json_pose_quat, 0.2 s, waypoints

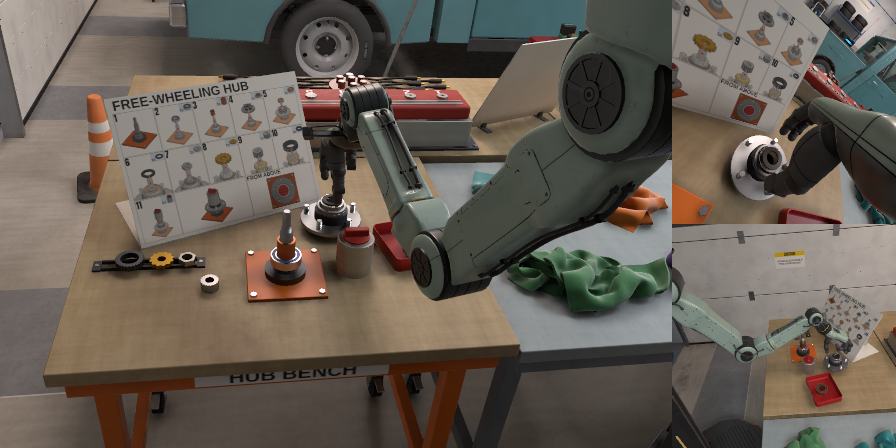R 699 -247 109, 0 0 -100, 84 -55 0, 75, tips 20 9 149, 31 103 150, 9 103 150, -14 48 79. Camera -103 557 774, 58 -59 -56, -68 -73 7
{"arm": {"position": [0.699, -0.247, 0.109], "rotation": [0.000, -0.880, -0.475, 0.000], "gripper": 0.075, "thumb": [0.020, 0.009, 0.149], "index": [0.031, 0.103, 0.150], "middle": [0.009, 0.103, 0.150], "ring": [-0.014, 0.048, 0.079]}}

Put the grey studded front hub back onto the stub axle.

{"arm": {"position": [0.700, -0.247, 0.083], "index": [0.031, 0.102, 0.150]}}
